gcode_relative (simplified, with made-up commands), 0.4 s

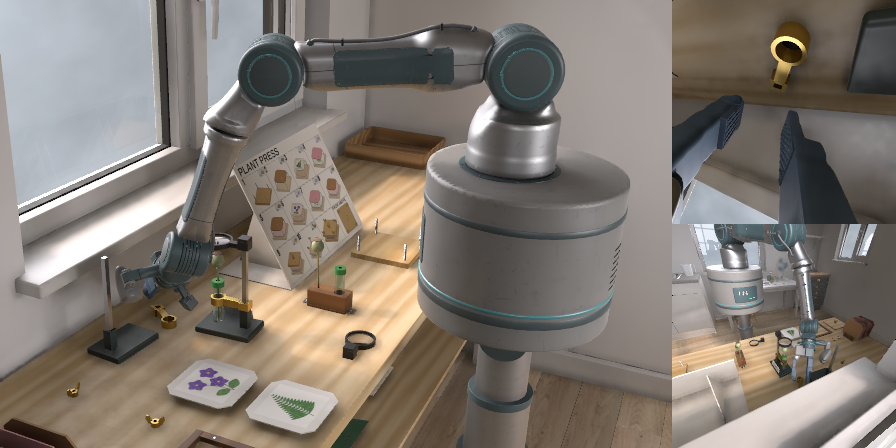R 721 38 69, 59 -50 -63, 63 78 -3, 44. Camera -107 1435 882, 28 -88 -38, -95 -31 3

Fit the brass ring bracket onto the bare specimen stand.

G91 G1 X4.5 Y-3.2 Z-5.7 A1.6 B0.5 C0.3 S43.8
